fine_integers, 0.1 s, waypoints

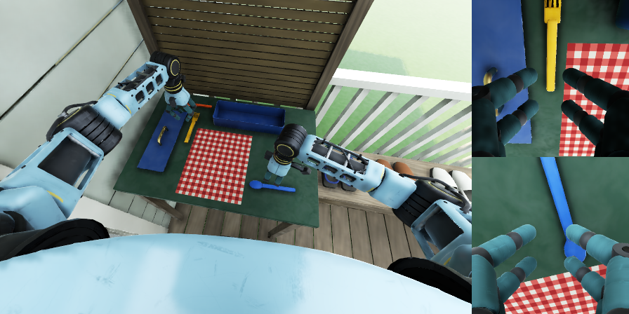R 391 -105 897, 0 0 -100, -93 36 0, 27, tips 19 -21 131, 19 23 130, -19 23 130, -19 -23 130. L 599 274 937, 0 0 -100, -7 -100 0, 23, tips 19 19 130, 19 -20 130, -19 -20 130, -19 20 130. Base. Head 6 61. Camera 119 7 1509, 47 5 -88, 11 -99 0
39143,-10507,89748,-17795,25866,-61,2746,1857,-2114,13090,1857,2252,13045,-1857,2252,13045,-1857,-2253,13044,59930,27361,93697,-31382,1030,51,2283,1858,1909,12987,1857,-1994,12983,-1857,-1994,12983,-1857,1957,12981,0,0,0,1080,10726

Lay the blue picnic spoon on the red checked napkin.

37567,-10579,88502,-20039,24158,62,3062,1857,-2344,13134,1857,2362,13142,-1857,2362,13142,-1857,-2358,13142,59974,27388,93670,-31384,1030,45,2853,1858,2385,13045,1857,-2391,13167,-1857,-2391,13167,-1857,2337,13166,1,24,0,1080,10726
